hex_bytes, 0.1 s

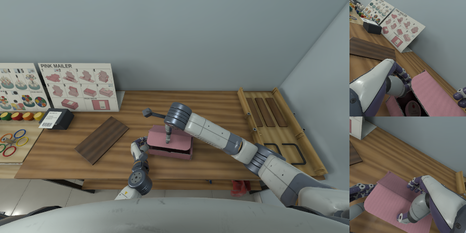R -25 565 312, -17 96 -22, 12 24 96, 77, tips 15 1 124, 21 93 125, 5 93 126, -12 93 121, -27 92 108. L -129 633 315, 44 42 79, 88 0 -48, 0, tips 15 -38 124, 19 -51 125, 4 -51 123, -13 -48 121, -27 -50 109. Base. Head 0 54. Camera 1527, 0 81 58, 100 0 0

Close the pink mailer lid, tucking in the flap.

80280081A7FE7F77FE31B800800800800800800800800800800800800800800800800800800800800800FFF7EE801800800800800800800800800800800800800800800800800800800
